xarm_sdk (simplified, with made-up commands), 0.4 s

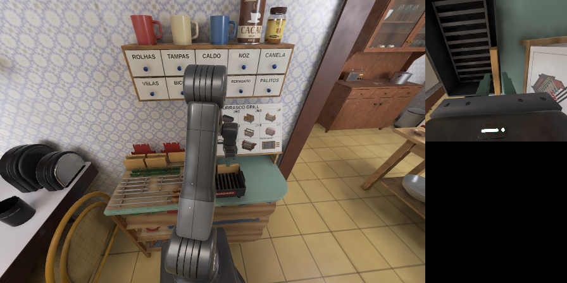R 475 -244 136, 0 0 -100, 99 -15 0, 26. Base. Camera -84 -22 749, 77 -18 -61, -23 -97 0
arm.set_servo_cartesian([475.1, -243.5, 136.2, -179.9, -0.2, 81.4])
arm.set_gripper_position(205)
base.move(0.0, 0.0, 0.0)

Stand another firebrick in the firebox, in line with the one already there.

arm.set_servo_cartesian([502.3, -168.8, 168.0, -179.9, -0.2, 81.4])
arm.set_gripper_position(251)
base.move(0.1, 0.2, 0.0)
